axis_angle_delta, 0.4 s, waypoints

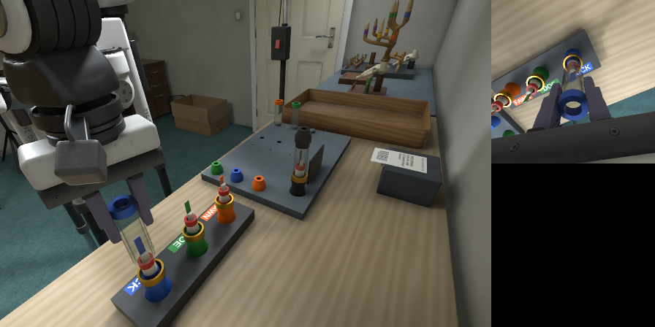R 706 -245 177, 0 0 -100, -22 -97 0, 29. Camera 947 -325 387, -50 68 -54, 82 57 -4

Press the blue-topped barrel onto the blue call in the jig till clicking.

position: 0.1 0.0 -0.4; rotation: 0.40 -0.81 -0.43 0.1; gripper: 1.6
